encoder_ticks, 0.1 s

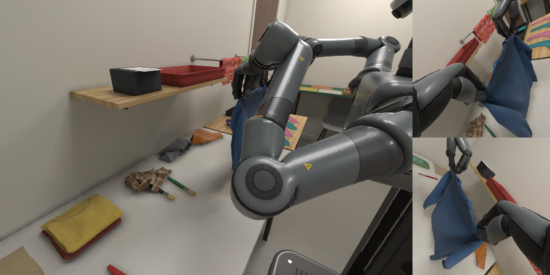R joints 61 122 -36 144 119 -38 7, 453 -193 1168, 20 9 -98, 72 66 21, 0, tips 15 40 123, 24 50 125, 6 50 125, -13 47 121. L joints 48 54 -18 144 67 -89 37, 455 60 1170, 20 -10 -97, -72 66 -22, 0, tips 15 -42 124, 24 -53 126, 6 -51 126, -13 -47 121. Torso joints 643. Base. Camera 232 672 1317, 47 -77 -43, -85 -53 2
2743,3433,1644,3686,3399,1611,2126,0,15,40,123,24,50,125,6,50,125,-13,47,121,2594,2662,1849,3681,2805,1037,2468,0,15,-42,124,24,-53,126,6,-51,126,-13,-47,121,643,0,0,2048

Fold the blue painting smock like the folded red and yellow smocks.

2744,3433,1644,3687,3400,1611,2126,0,23,79,101,22,25,111,6,35,117,-12,47,121,2594,2662,1849,3681,2805,1037,2467,1,24,-83,99,22,-27,112,6,-35,117,-13,-47,121,643,0,0,2048
